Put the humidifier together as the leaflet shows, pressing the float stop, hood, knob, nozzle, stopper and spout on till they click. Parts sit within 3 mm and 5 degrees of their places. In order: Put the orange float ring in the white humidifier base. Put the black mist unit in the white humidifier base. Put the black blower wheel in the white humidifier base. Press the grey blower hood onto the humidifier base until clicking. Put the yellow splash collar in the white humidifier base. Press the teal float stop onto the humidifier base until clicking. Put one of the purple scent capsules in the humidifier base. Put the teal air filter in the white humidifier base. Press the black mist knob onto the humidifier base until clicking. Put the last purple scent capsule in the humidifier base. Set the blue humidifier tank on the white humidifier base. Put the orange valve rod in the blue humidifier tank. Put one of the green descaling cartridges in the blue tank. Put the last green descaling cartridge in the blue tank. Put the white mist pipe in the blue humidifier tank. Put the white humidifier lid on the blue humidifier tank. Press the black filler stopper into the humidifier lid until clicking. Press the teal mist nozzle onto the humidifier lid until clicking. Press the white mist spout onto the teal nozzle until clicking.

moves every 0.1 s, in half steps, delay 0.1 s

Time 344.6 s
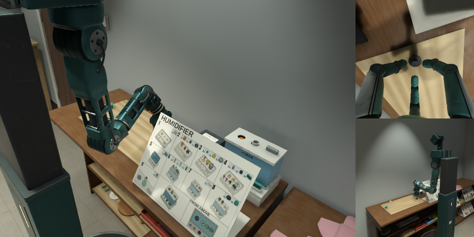C532 R489675481500600500400500502040t500471653i525514652m476514652e444631424

R498504501
hold
hold
hold
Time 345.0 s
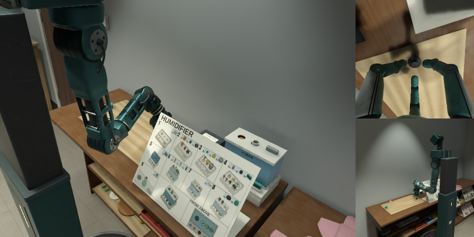C532 R489676482500600500400500501040t500471653i525514652m476514652e444631424

R500508500t500503500i498499500m502499500
R500514497t500505500i496498500m504498500
R499518496t500505500i496498500
R499520498t500505500i496497500m504498500
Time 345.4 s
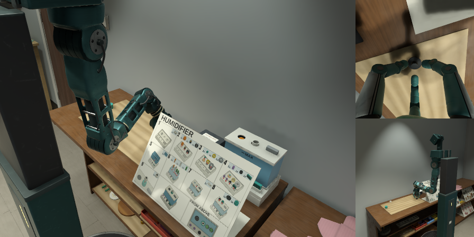C532 R489679481500600500400500502033t500476653i522513652m479512652e443631423

R500516500t500505500i496497500m504498500
R500510500t500505500i496497500m504498500
R501506502t500505500i496497500m504498500
Rt500505500i495497500m504498500
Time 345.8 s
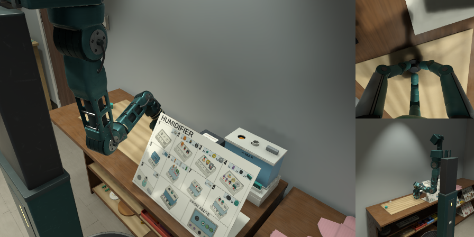C532 R489681481500600500400500502021t500482653i517510653m483510652e443631422

Rt500505500i495497500m504498500
Rt500501500i500500499m504498500
Ri500500499m502499500
Rt500507496i490494495m507496496
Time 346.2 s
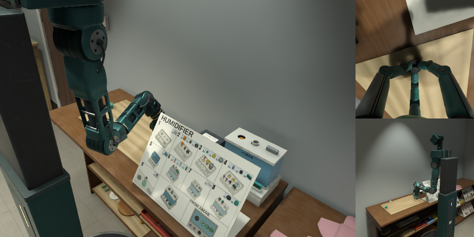C532 R489681481500600500400500502018t500484653i516509653m486508653e443631423

Rt500512495i485491493m512493493
Rt500508497i491495496m508495496
Rt500509496i491495496m509494495
Rt500511495i489494494m511493493
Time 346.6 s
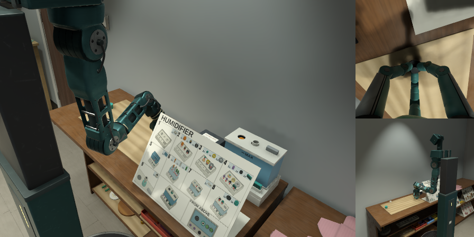C532 R489681481500600500400500502013t500485653i513507652m487508652e443631423

R500496500i488493494m512493493
R500478500
R506456501500498500500
R520434500499492498500i488493493m512492493
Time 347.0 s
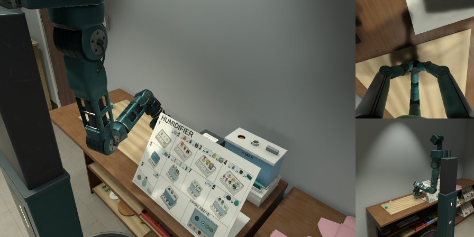C532 R489677481500600500400500501013t500486653i512507652m487508652e444631423

R538422496497486500500
R556418484496482501500
R568422470494480499500m511492493
R570428453496484498500m511492493
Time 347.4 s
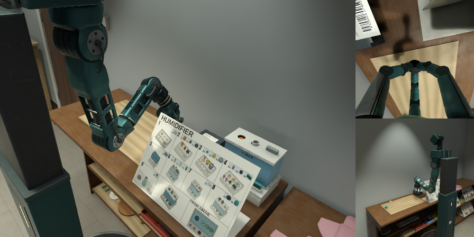C532 R500660478500600497401500489013t500486653i512507652m487508652e449630428

R568434441500490500500m511492493
R566438435503496500500m511492493
R568440434503500498500m511492493
R569442436505504496500m511492493
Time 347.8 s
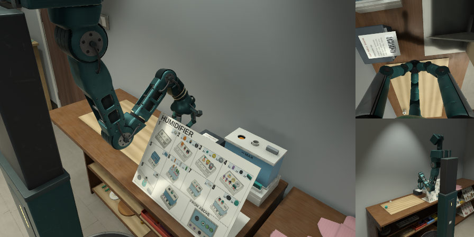C532 R515646465501600499401501484013t500486653i512507652m487508652e457629429

R569440436506508498500m511492494
R568442434506514498500m511492494
R568442434506518498500m511492494
R568442434506520498500m511491493
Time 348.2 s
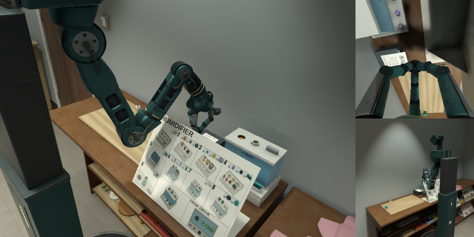C532 R530633451503600504400503494013t500486652i512507652m487508652e470625429

R567440437507524499500m511491493
R571438439510530500500m511491493
R574440445510536503500m511491493
R578452464505540506500i488492493m511491493
